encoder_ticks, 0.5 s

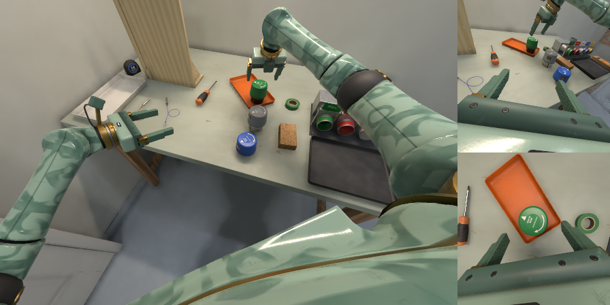R joints 77 37 -52 61 82 -102 66, 677 -384 136, 32 -12 -94, -34 -94 1, 100. L joints 43 28 -37 95 108 -55 145, 554 27 158, 28 -92 -26, -95 -30 2, 90. Torso joints 296. Camera 149 -27 519, 52 -21 -83, -37 -93 0
2919,2464,1455,2738,2981,891,2801,100,2541,2366,1623,3127,3282,1420,3694,90,296

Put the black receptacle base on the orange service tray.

2926,2471,1458,2757,3000,861,2821,100,2542,2366,1623,3127,3281,1420,3695,90,296
